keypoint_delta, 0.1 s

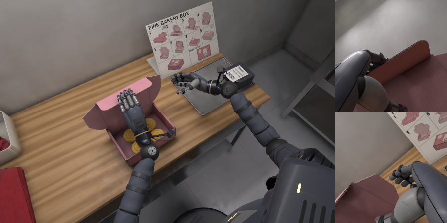R 37 716 594, -96 14 -26, -24 16 96, 76, tips 15 1 125, 21 93 126, 4 93 125, -12 93 122, -27 91 108. L -149 693 493, -42 27 86, 11 96 -25, 77, tips 15 -1 125, 21 -93 125, 4 -92 125, -12 -93 122, -27 -97 106. Base. Camera 1728, 0 84 54, 100 0 0

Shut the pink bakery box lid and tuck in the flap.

R500499500499501504501500495t500500500i500500500m500500500r500500500l499503499 L503519488505509492499522500t500500500i500501500m500500500r500500500l499508503 B500500500
